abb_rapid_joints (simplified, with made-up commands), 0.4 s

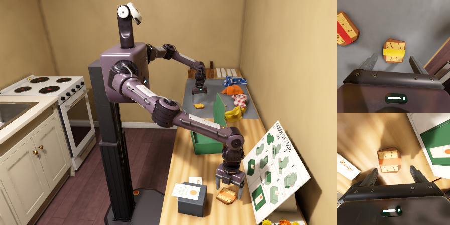R joints 72 41 -97 48 -67 2 39, 567 -389 54, 0 0 -100, 87 -50 0, 91. L joints 68 70 -101 58 -59 9 11, 420 594 56, 0 0 -100, -94 -34 0, 92. Torso joints 878. Base. Camera 441 -1223 870, -14 88 -45, 99 13 -4
T_ROB_R: MoveAbsJ [71.7,40.6,-96.5,48.1,-66.6,1.9,38.6], v10, fine, tool0;
T_ROB_R: g_MoveTo 91.5;
T_ROB_L: MoveAbsJ [68.3,69.8,-100.6,57.7,-59.5,9.4,10.8], v10, fine, tool0;
T_ROB_L: g_MoveTo 91.6;
Set_torso [878.1];
Set_base [0.0,0.0,0.0];

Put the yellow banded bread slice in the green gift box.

T_ROB_R: MoveAbsJ [69.9,39.0,-96.0,47.7,-65.4,0.9,41.0], v40, fine, tool0;
T_ROB_L: MoveAbsJ [65.0,66.4,-100.9,53.1,-56.4,11.2,10.8], v50, fine, tool0;
Set_base [0.0,0.1,0.0];
